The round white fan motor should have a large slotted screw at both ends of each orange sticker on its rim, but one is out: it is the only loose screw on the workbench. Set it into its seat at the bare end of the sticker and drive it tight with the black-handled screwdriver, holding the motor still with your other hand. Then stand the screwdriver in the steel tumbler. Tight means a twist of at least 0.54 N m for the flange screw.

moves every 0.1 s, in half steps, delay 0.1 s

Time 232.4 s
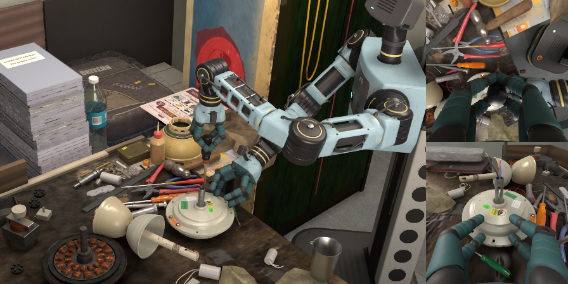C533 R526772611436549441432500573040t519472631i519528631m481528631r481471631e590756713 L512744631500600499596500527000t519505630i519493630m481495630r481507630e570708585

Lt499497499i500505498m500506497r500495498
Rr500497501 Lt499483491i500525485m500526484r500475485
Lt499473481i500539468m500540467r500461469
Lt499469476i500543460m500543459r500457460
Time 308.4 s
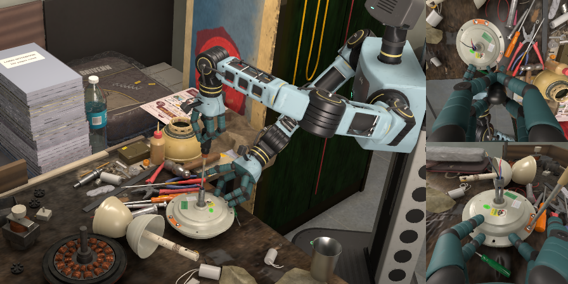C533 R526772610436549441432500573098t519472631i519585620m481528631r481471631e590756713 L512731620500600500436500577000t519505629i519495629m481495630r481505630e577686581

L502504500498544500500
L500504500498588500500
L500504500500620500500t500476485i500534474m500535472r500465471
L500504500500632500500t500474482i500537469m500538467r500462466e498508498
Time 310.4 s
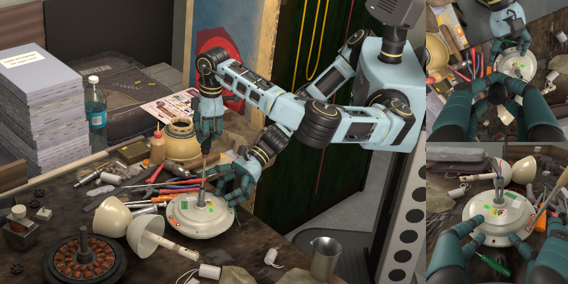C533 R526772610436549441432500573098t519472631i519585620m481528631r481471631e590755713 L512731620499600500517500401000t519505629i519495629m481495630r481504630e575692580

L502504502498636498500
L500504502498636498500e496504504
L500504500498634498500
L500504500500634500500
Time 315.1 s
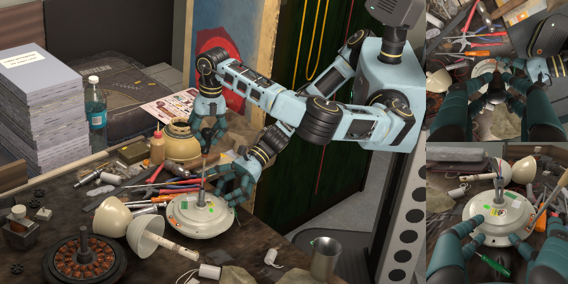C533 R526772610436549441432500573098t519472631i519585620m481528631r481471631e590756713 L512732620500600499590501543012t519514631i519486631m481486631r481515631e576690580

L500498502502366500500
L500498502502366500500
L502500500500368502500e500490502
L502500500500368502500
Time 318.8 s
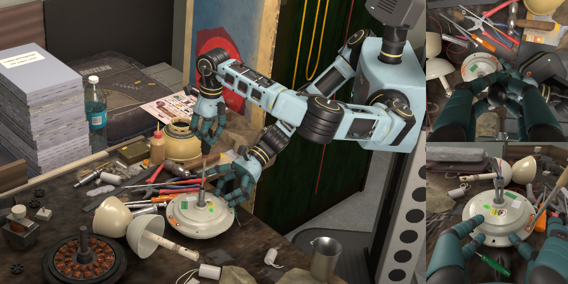C533 R526772610436549441432500573098t519472631i519585620m481528631r481471631e590756713 L512732620499600500581501559000t519504629i519495630m481495629r481505629e576690580

L500504502500634500500
L500504500500634500500
L500504500500636500500e496506500
L500504500498636498500
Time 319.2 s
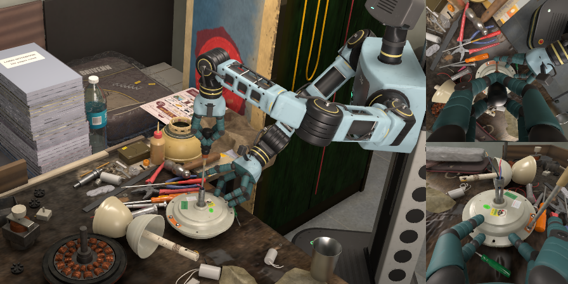C533 R526772610436549441432500573098t519472631i519585620m481528631r481471631e590756713 L512732620499600500598501482000t519504629i519495630m481495629r481505629e576691580

L500504502498634498500
L500504502498634498500
L500504502500634500500e498506500
L502504500500634498500
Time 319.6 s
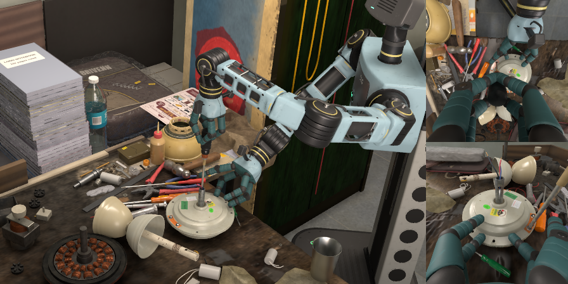C533 R526772610436549441432500573098t519472631i519585620m481528631r481471631e590756713 L512732620499600500554500416000t519504629i519495630m481495629r481505629e575692580

L502504500500634498500
L500504500498634498500e500506500
L500504500498634500500
L500504502498634500500
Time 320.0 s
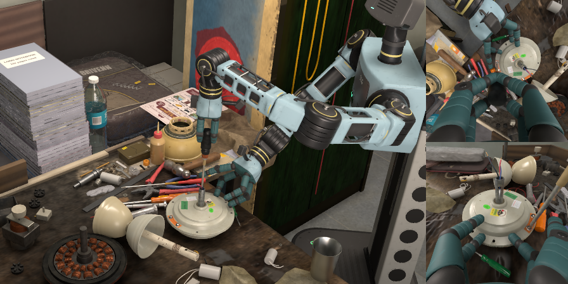C533 R526772610436549441432500573098t519472631i519585620m481528631r481471631e590756713 L512732620499600500476500403000t519504629i519495630m481495629r481505629e575693580

L500504500500634498500
L500504500498634498500e498502502
L502504500498634498500
L502504502498636500500
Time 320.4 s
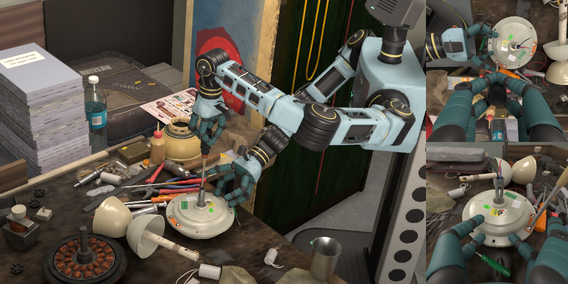C533 R526772610436549441432500573098t519472631i519585620m481528631r481471631e590755713 L512732620499600500413499450000t519504629i519495630m481495629r481505629e575694580

L502504502498636500500
L500504500498628500500e496504502
L500504500498588498500
L500504500500546498500
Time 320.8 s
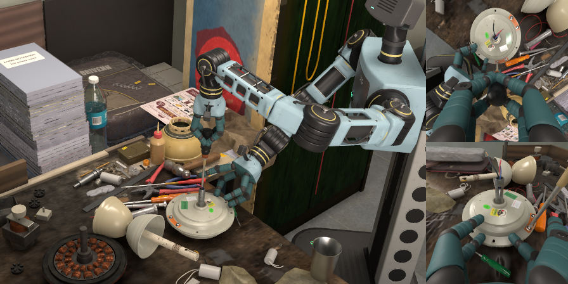C533 R526772610436549441432500573098t519472631i519585620m481528631r481471631e590756713 L512732620499600500402499522000t519504629i519495630m481495629r481505629e575694580

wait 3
Lt499473480i500540463m500539465
Lt499480487i500532475m500531477r500470477
L500502500t499496497i500511493m500510494r500490494
Lt499509502i500493501m500493502r500507502
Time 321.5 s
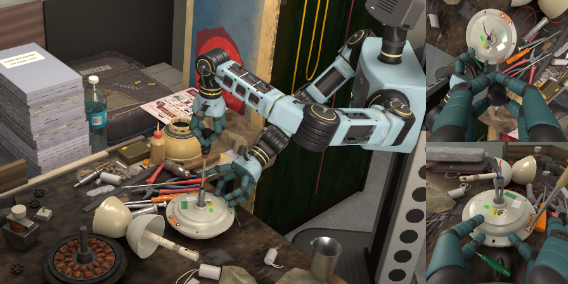C533 R526772610436549441432500573098t519472631i519585620m481528631r481471631e590756713 L512732620500600500404500528000t519504629i519495630m481495629r481505629e575694580

Lt499509502i500491501m500491502r500509502
Lt500508502
Lt500505501i500493501m500493501r500507501
Lt500502500i500495501m500495501r500503500
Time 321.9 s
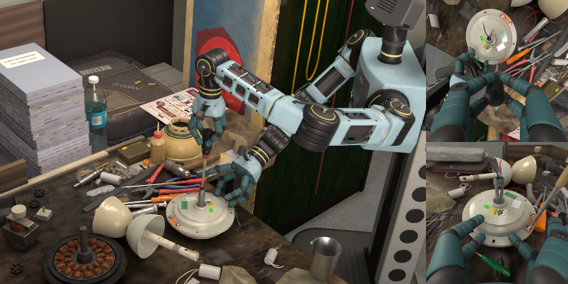C533 R526772610436549441432500573098t519472631i519585620m481528631r481471631e590756713 L512732620500600500404500528009t519513631i519488630m481488631r481513631e575694580

Li500496501m500496501r500501500
L500498502i500497501
L500496502
L500492502
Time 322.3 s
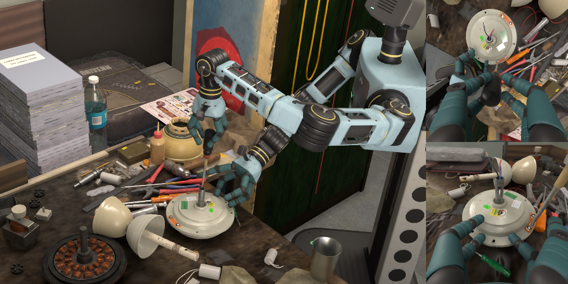C533 R526772610436549441432500573098t519472631i519585620m481528631r481471631e590756713 L512732620500600500404500528015t518515631i519484631m481484631r481515631e575694580

L502490500500492502500
L502492500500454502500i500501500m500501500
L502496500500412500500
L500498502500380500500i500502499m500502499e498496504
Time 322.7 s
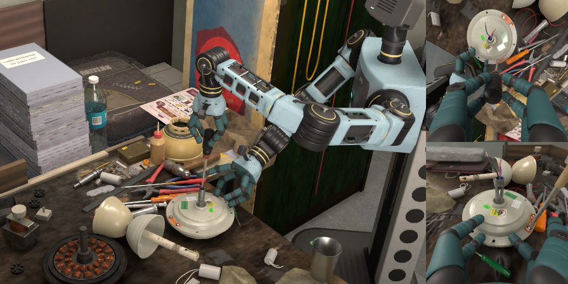C533 R526772610436550441432500573098t519472631i519585620m481528631r481471631e590756713 L512731620499600500401499514015t518515631i519483632m481484632r481514631e575694580

L500500502500370500500
L500498502500368500500e502490502
L500500500500368500500i500501500m500501500
L500500500502366500500
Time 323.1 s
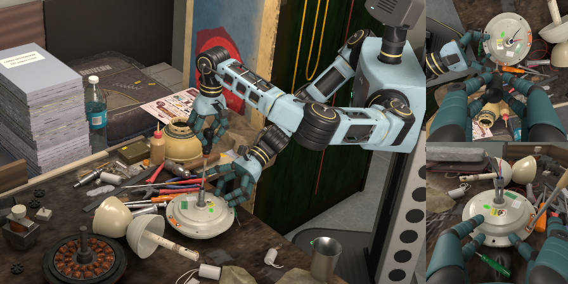C533 R526772610437550441432500573098t519472631i519585620m481528631r481471631e590755713 L512731620499600499420499440013t518515631i519485631m481485631r481514631e575693580

L500500500502366500500e504494500
L502500500500368500500
L502500500500368500500
L500500502500368500500
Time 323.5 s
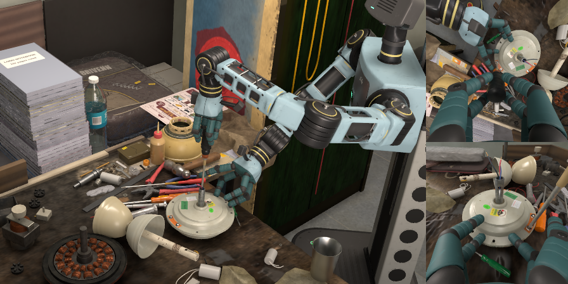C533 R526772610436549441432500573098t519472631i519585620m481528631r481471631e590756713 L512731620500600500489500401013t518515631i519486631m481486631r481514631e575692580

L500500502500366500500e500492504
L500500502500366500500
L502498500500366502500
L500498500502368502500
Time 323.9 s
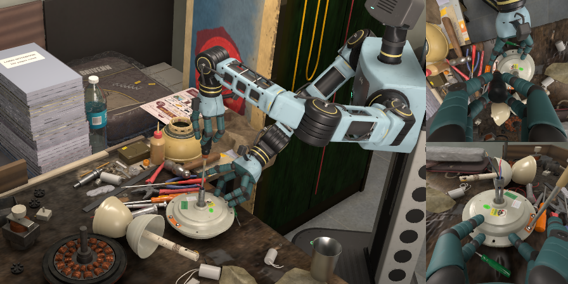C533 R526772610437549441432500573098t519472631i519585620m481528631r481471631e590756713 L512731620500600499565499424013t518515631i519486631m481486631r481514631e575691581

L500500500502368502500e502492500
L500500500502368500500
L502500502500366500500
L502500500500366500500
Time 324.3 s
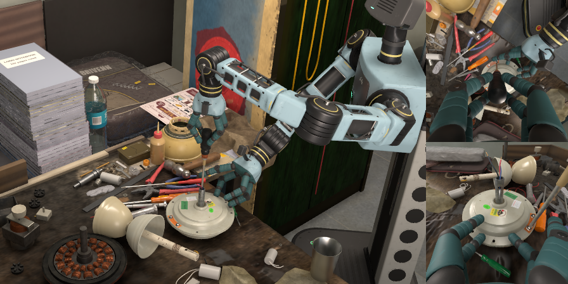C533 R526772610437549441432500573098t519472631i519585620m481528631r481471631e590755713 L512731620500600500600500494013t518515631i519486631m481486631r481514631e576690581

L500500502500368502500e502490502
L500500500500368502500
L500498502500368502500
L502498500502366500500
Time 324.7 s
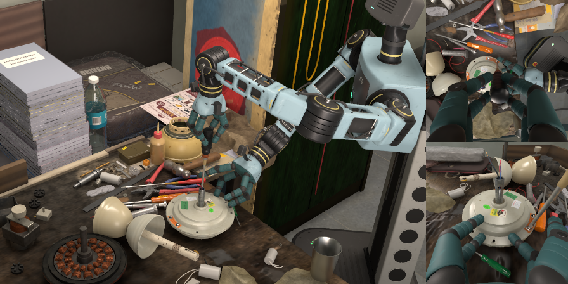C533 R526772610437549441432500573098t519472631i519585620m481528631r481471631e590755713 L512731620499600500573501568013t518515631i519486631m481486631r481514631e576689581

L502500500500366500500e502490504
L502500500500366500500
L500500502500368500500
L500500502500368502500e500490504
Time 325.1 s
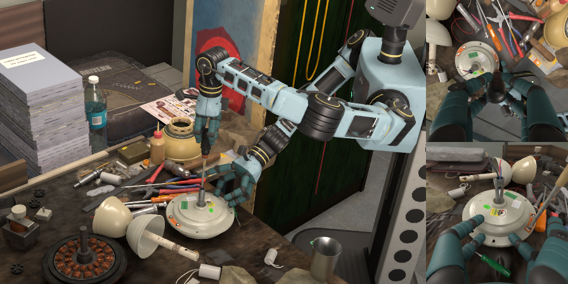C533 R526772610437549441432500573098t519472631i519585620m481528631r481471631e590756713 L512731620500600500500500600013t518515631i519486631m481486631r481514631e577687581

L500500502500376502500
L502498500500412500500
hold
L500500500500486500500
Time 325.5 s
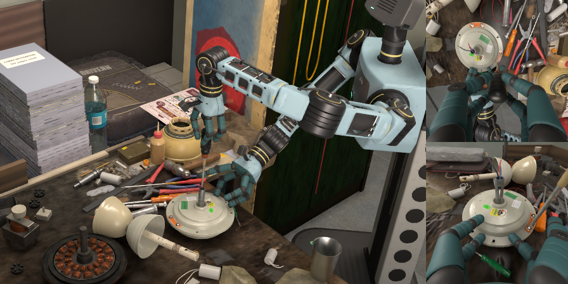C533 R526772610437549441432500573098t519472631i519585620m481528631r481471631e590756713 L512731620500600500438500579013t518515631i519486631m481486631r481514631e577686581

hold
hold
Lt500496500i500505500m500505500r500496500
hold
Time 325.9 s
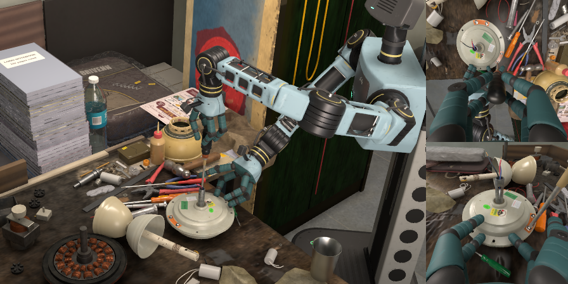C533 R526772610437549441432500573098t519472631i519585620m481528631r481471631e590756713 L512731620499600500436500577013t518515631i519486631m481486631r481514631e577686581

Lt500496500i500505500m500505500r500496500
Lt500496500i500505500m500505500r500496500
Lt500496500i500505500m500505500r500501500
Lt500498500i500506500m500501500r500501500
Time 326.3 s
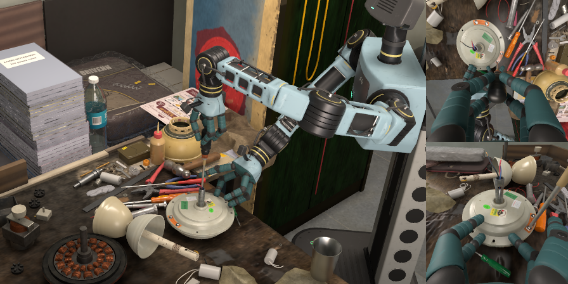C533 R526772610437549441432500573098t519472631i519585620m481528631r481471631e590756713 L512731620499600500436500577003t518510631i519490632m481491631r481512631e577686581

Lt500495497i500510495m500510495r500489495
Lt500482490i500527483m500528482r500469482
Lt500472481i500538467m500540466r500457466
Lt500471479i500540462m500541462r500459464
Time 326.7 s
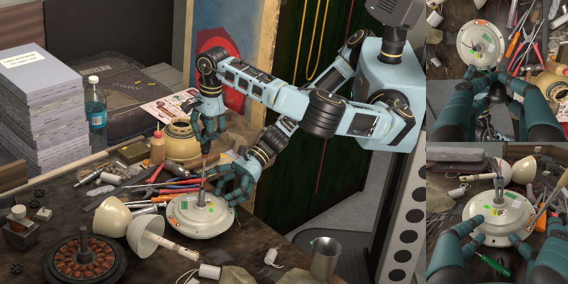C533 R526772610437549441432500573098t519472631i519585620m481528631r481471631e590756713 L512731620499600500436500577000t519507629i519496630m481495630r481506629e577686581

Li500539463m500540463r500461465
Lt500500502i500500501m500500501r500500502
L502500502m500500502
L502502502i500500501
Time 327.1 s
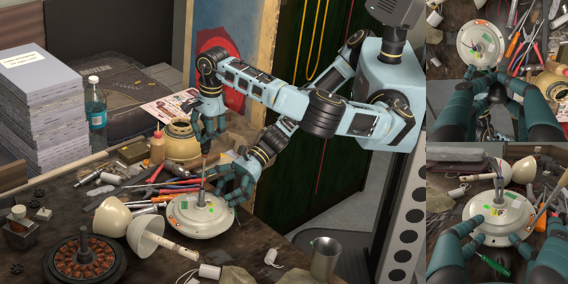C533 R526772610437549441432500573098t519472631i519585620m481528631r481471631e590756713 L512731620499600500436500577000t519507631i519494631m481494631r481507631e577686581

Lt499497499i500506498m500506498r500495498
L500506500t499484491i500526484m500526484r500475485
L500506500500506500500t499473482i500540468m500540467r500461469
L500508500500544500500t499469477i500543458m500543458r500457460
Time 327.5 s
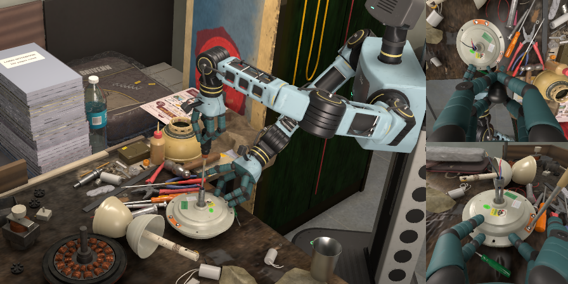C533 R526772610437549441432500573098t519472631i519585620m481528631r481471631e590756713 L512731620499600500437500578000t519506630i519495631m481495631r481506630e577686581

L500508500500586500500i500543459r500458461e496506500
L500506500500616498500m500542459e498506500
L500506500498626498500
L500506500498628500500
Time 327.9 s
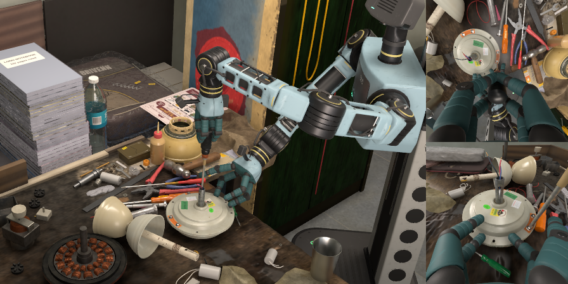C533 R526772610436549441432500573098t519472631i519585620m481528631r481471631e590755713 L512731620500600500491500600000t519505629i519496631m481496631r481505630e577687581

L500506500500630500500
L500506500500630500500e498510498
L500506500500630498500
L500506500498630500500
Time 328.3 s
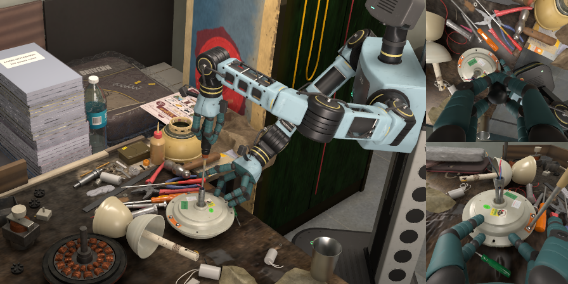C533 R526772610436549441432500573098t519472631i519585620m481528631r481471631e590756713 L512732620499600500564501577000t519505629i519496631m481496631r481505630e576689581

L500506500500630500500e498506498
L500506500500630498500
L500506500500630498500
L500506502498630498500
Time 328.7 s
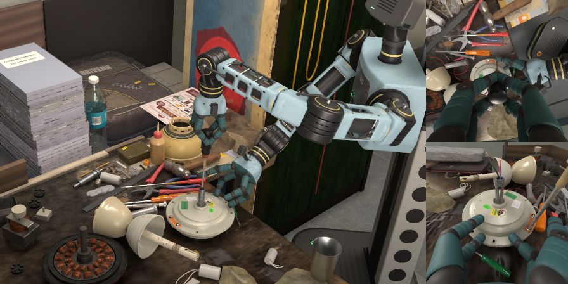C533 R526772610436549441432500573098t519472631i519585620m481528631r481471631e590755713 L512732620500600500600500509000t519505629i519496631m481496631r481505630e576690580

L500506500500630500500e496508500
L500508500500630500500
L500506500500630498500
L500506502498630498500
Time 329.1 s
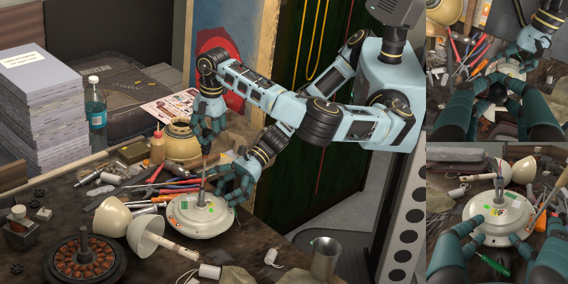C533 R526772610436549441432500573098t519472631i519585620m481528631r481471631e590756713 L512732620499600500577501436000t519505629i519496631m481496631r481505630e576691580

L500506502498630498500e496506502
L500506500500630500500
L500506500500622498500
L500508500500586498500
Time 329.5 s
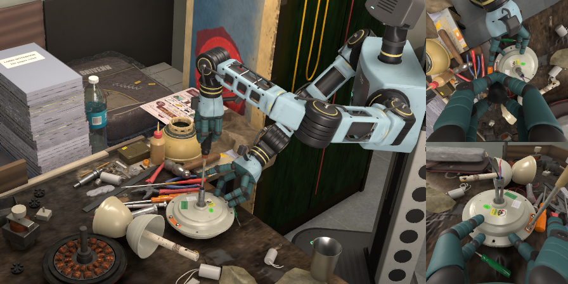C533 R526772610436549441432500573098t519472631i519585620m481528631r481471631e590755713 L512732620499600500510500401000t519505629i519496631m481496631r481505630e575692580

hold
hold
L502506500498504500500
hold
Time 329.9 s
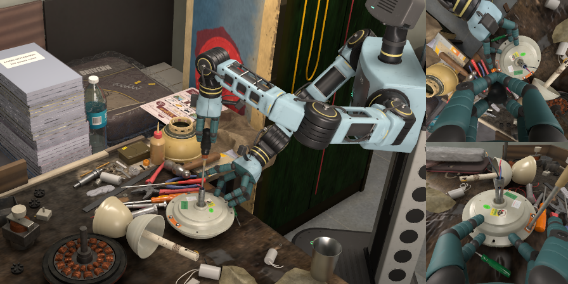C533 R526772610436549441432500573098t519472631i519585620m481528631r481471631e590755713 L512732620499600500491500400000t519505629i519496631m481496631r481505630e575693580

hold
L500506500500516498500
L500506500500530498500
L500506500500542498500e500498502
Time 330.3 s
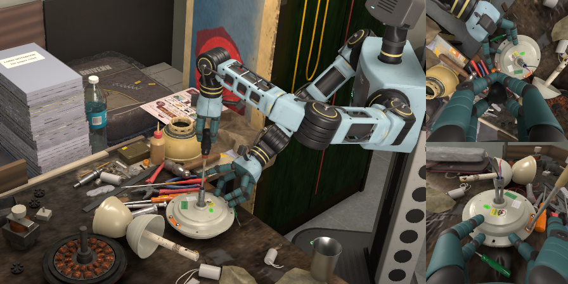C533 R526772610436549441432500573098t519472631i519585620m481528631r481471631e590755713 L512732620499600500483500401000t519505629i519496631m481496631r481505630e575693580

L500506500500542500500
L500506500500532500500
hold
hold
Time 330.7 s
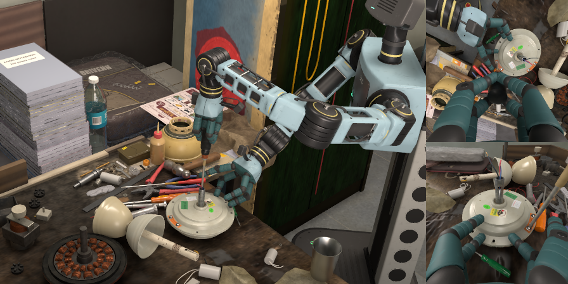C533 R526772610436549441432500573098t519472631i519585620m481528631r481471631e590756713 L512732620499600500464500407000t519505629i519496631m481496631r481505630e575693580

hold
hold
L500506502498516498500
L500506502498530498500
L500506502500542498500
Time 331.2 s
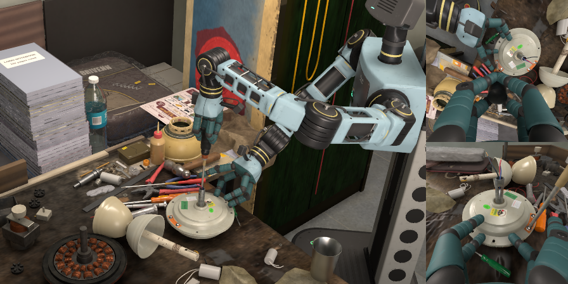C533 R526772610436549441432500573098t519472631i519585620m481528631r481471631e590756713 L512732620499600500459500409000t519505629i519496631m481496631r481505630e575693580

L500506500500544500500t499471479
L500506500500532500500
hold
Lm500541460
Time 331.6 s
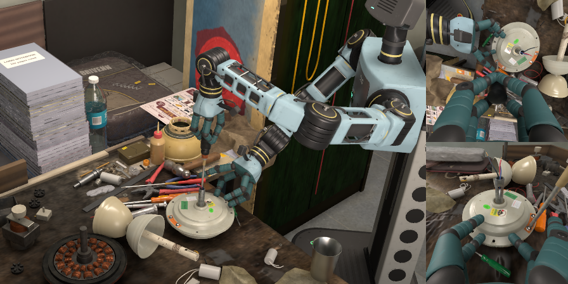C533 R526772610436549441432500573098t519472631i519585620m481528631r481471631e590756713 L512732620499600500441500419000t519504629i519495631m481497630r481506630e575693580

hold
L502506500
hold
hold
L500506500498518498500
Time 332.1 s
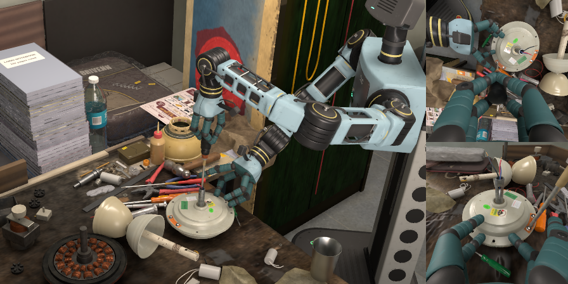C533 R526772610436549441432500573098t519472631i519585620m481528631r481471631e590756713 L512732620499600500440500420000t519504629i519495631m481497630r481506630e575693580

L500506500498530498500
L500506500500530500500
L500506502500518500500
Li500544458
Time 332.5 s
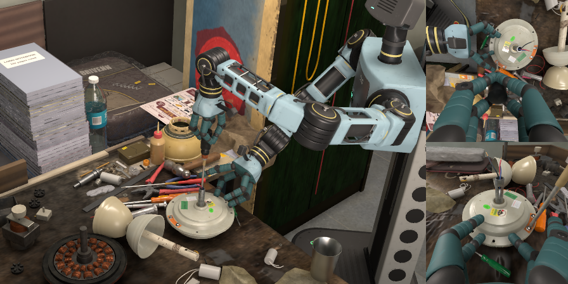C533 R526772610436549441432500573098t519472631i519585620m481528631r481471631e590756713 L512732620499600500430499429000t519503629i519494631m481498630r481507631e575694580

Lt499473480m500540461
hold
L502506500500504500500
L502506500500518500500
L500506500500530498500
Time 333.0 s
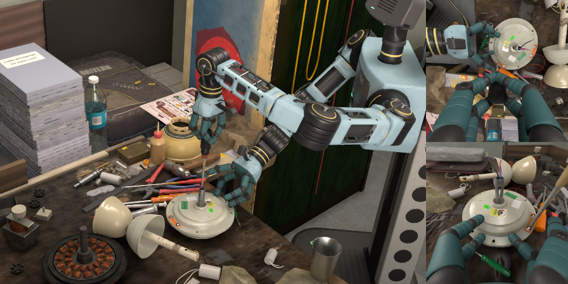C533 R526772610436549441432500573098t519472631i519585620m481528631r481471631e590756713 L512732620499600500429499429000t519503629i519494631m481498630r481507631e575694580

L500506500498528498500
Lr500456460
L500506500500508500500
hold
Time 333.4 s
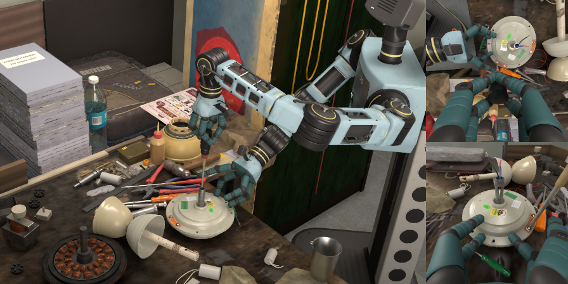C533 R526772610436549441432500573098t519472631i519585620m481528631r481471631e590756713 L512732620500600500421499439000t519502629i519494631m481499630r481508631e575694580

hold
Lt499474481i500544459m500538462r500456461
L502504502t499482488i500535472m500529475r500465474
Lt499500498i500512492m500506494r500488493e498496502
Lt499513502i500492499m500487501r500507500
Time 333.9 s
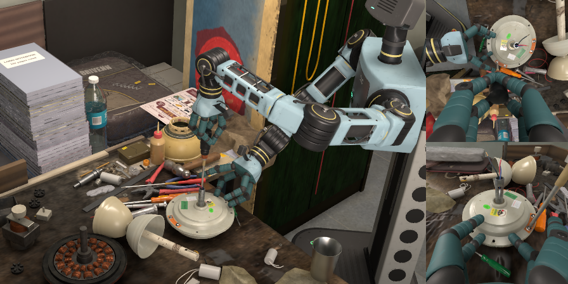C533 R526772610436549441432500573098t519472631i519585620m481528631r481471631e590756713 L512732620499600500420500439000t520503629i519494631m481498630r481508631e575694580

Lt499514502i500490500m500485501r500509500
L500502500t499513503m500485503
Lt499511503r500504500
Lt499509503r500501500
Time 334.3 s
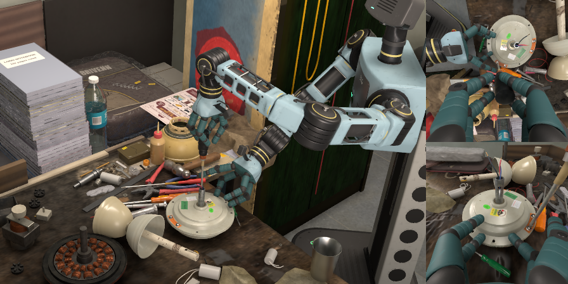C533 R526772610436549441432500573098t519472631i519585620m481528631r481471631e590756713 L512732620499600500420500440012t520513630i519485631m481485631r481519631e575694580

Lt498508502
L502500502i500499500r500498499
L502496502t498505501r500496499
L500492502r500495499
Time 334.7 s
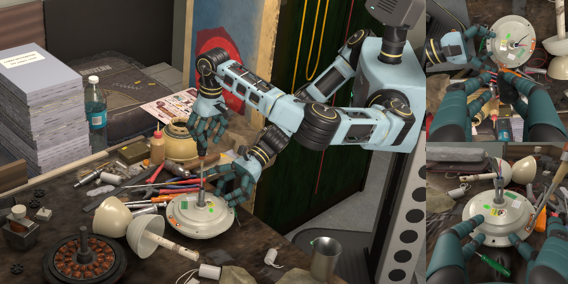C533 R526772610437549441432500573098t519472631i519585620m481528631r481471631e590756713 L512732620499600500420500440020t519519631i519483631m481483631r481521632e575694580

L500488500500496500500t499501500i500502500m500502499r500496499
L500488500500470500500t500494498i500508498m500508497r500491497
L502492502500442500500t500489496i500513495m500513495r500487495
L500498502500422500500t500487495i500513494m500514494r500488495e502492502
